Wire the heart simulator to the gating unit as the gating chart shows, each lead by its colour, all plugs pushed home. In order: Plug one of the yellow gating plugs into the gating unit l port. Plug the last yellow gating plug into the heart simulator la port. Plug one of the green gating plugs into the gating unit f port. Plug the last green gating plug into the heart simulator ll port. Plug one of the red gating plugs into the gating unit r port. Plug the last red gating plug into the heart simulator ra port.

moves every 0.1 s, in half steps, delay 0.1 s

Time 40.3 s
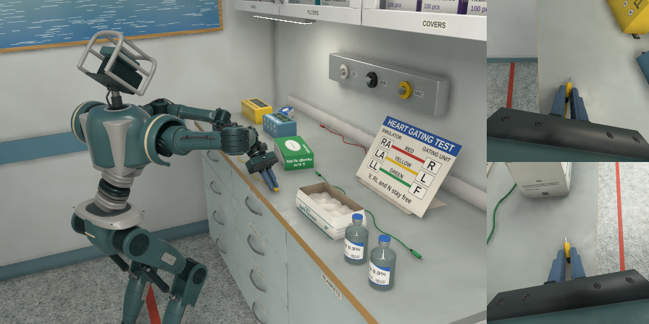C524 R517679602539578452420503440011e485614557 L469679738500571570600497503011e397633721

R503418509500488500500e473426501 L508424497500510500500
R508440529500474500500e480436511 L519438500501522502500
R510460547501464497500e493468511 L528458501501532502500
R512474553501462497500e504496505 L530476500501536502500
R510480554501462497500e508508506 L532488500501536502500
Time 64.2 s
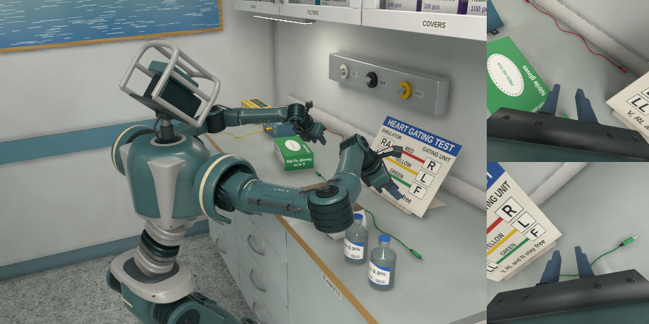C524 R603653522565574518500523403028e539619445 L566655640547570553575499434031e466621625

B489483496
B491485496
B492487496
B493489497
B495492498
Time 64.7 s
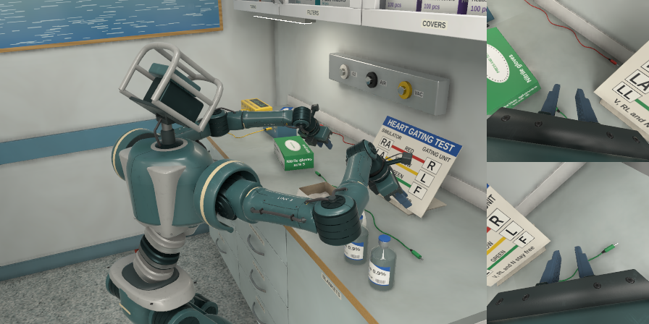C524 R604653512565574517499523403028e540619435 L569656630548571552574499433031e469621616

L500500500 B496494499
B498496499
hold
hold
hold
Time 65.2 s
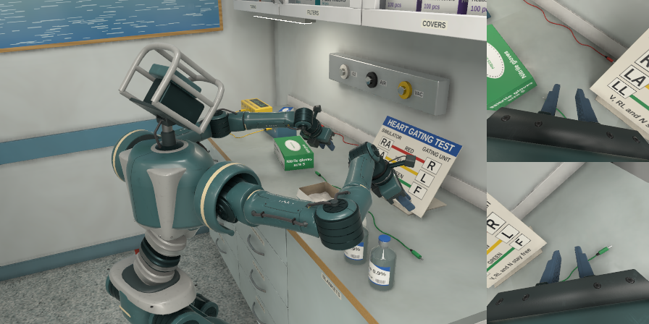C524 R605653510565574517498523403028e540619432 L570656628548571552574499433031e470621613

hold
hold
R503502490497506499500 L496504501499494498500
R507506478494514496500 L491506503499486498500
R511508464492524494500 L485510505497478497500
R514512455489530493500 L483512506496474495500
